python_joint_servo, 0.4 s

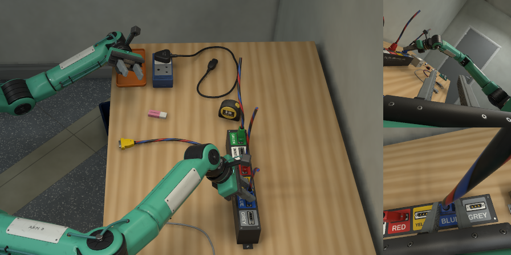R joints 115 58 -121 82 -113 62 -114, 745 -551 116, 54 -38 -76, -57 -82 0, 27. L joints 60 -2 -15 51 -63 90 -42, 711 -40 194, -31 -92 24, -80 38 46, 40. Torso joints 515. Camera 27 -1163 1429, 42 51 -75, 79 -61 2
right.servo_j([2.015, 1.012, -2.108, 1.438, -1.973, 1.088, -1.982])
right.gripper.move(0.027)
left.servo_j([1.048, -0.033, -0.264, 0.883, -1.095, 1.567, -0.735])
left.gripper.move(0.040)
torso.move(0.515)

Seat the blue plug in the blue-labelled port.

right.servo_j([1.980, 1.006, -2.113, 1.422, -1.964, 1.065, -1.981])
right.gripper.move(0.000)
left.servo_j([1.055, -0.036, -0.265, 0.866, -1.096, 1.569, -0.740])
torso.move(0.514)
